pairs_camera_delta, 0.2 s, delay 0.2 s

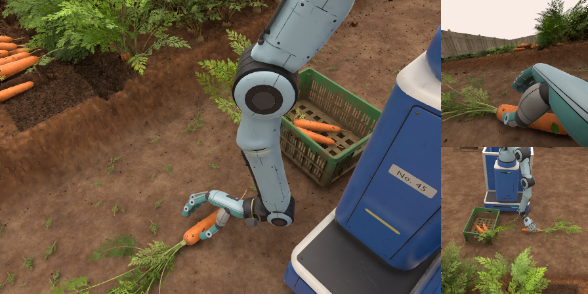R -75 230 932, -70 65 28, -60 -76 24, 66, tips 18 13 148, 25 98 149, 5 97 149, -15 97 145, -33 99 130. Camera 915, -4 -66 -75

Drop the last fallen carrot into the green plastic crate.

position x=+2 y=+25 z=+29 rotation rx=+0.1 ry=-0.1 rz=-0.3 grip=-12 thumb thumb_x=+0 thumb_y=+4 thumb_z=+0 index index_x=+0 index_y=-8 index_z=+0 middle middle_x=+0 middle_y=-9 middle_z=+0 ring ring_x=+0 ring_y=-8 ring_z=+0 little little_x=+0 little_y=-5 little_z=+0
